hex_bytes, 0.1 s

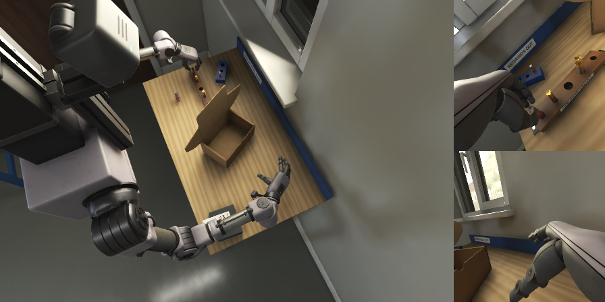R 147 1108 345, -21 60 77, 79 -35 50, 96, tips 15 -12 123, 26 105 124, 5 106 125, -16 106 122, -40 102 103. L -213 1154 898, 0 100 0, -99 0 -16, 21, tips 15 -29 124, 22 -64 125, 5 -64 125, -11 -40 66, -27 -38 59. Base. Camera 2026, -3 93 36, 100 3 0

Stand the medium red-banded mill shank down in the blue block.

8008008008008008000008008008008008008008008008008008008008008008007FB7FF82B800800800EBD8007EE8008097EA8018007EA801800800800800800800800800800
